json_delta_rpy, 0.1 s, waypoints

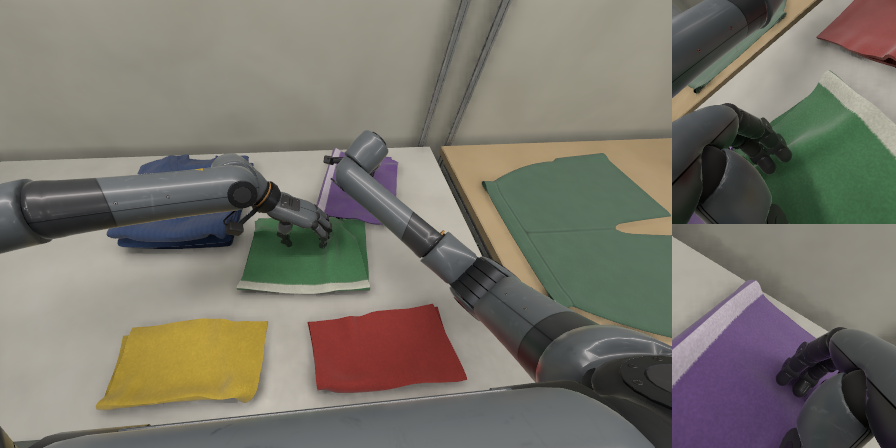R 687 -126 843, 3 0 -100, 96 -28 3, 64, tips 17 6 124, 27 87 125, 6 87 124, -16 87 121. L 463 37 872, -1 -3 -100, 3 100 -3, 62, tips 17 -8 124, 27 -86 125, 6 -86 125, -16 -86 121. Base. Head -5 52. Camera 124 -6 1366, 61 -5 -79, -9 -100 0

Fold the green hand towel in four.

{"right": {"position": {"x": 0.3, "y": 0.0, "z": -4.7}, "rotation": {"roll": -0.8, "pitch": -0.5, "yaw": -0.1}, "thumb": {"thumb_x": -0.2, "thumb_y": -0.6, "thumb_z": 0.4}, "index": {"index_x": 0.3, "index_y": -0.2, "index_z": 0.1}, "middle": {"middle_x": 0.0, "middle_y": 0.2, "middle_z": 0.9}, "ring": {"ring_x": -0.4, "ring_y": 0.2, "ring_z": 0.0}}, "left": {"position": {"x": 0.0, "y": 0.2, "z": -6.7}, "grip": 0.65, "thumb": {"thumb_x": 0.1, "thumb_y": 0.2, "thumb_z": 0.0}, "index": {"index_x": 0.2, "index_y": -0.2, "index_z": 0.0}, "middle": {"middle_x": 0.0, "middle_y": -0.2, "middle_z": 0.0}, "ring": {"ring_x": -0.2, "ring_y": -0.2, "ring_z": 0.0}}, "head": {"pan": 0.0, "tilt": -0.5}}
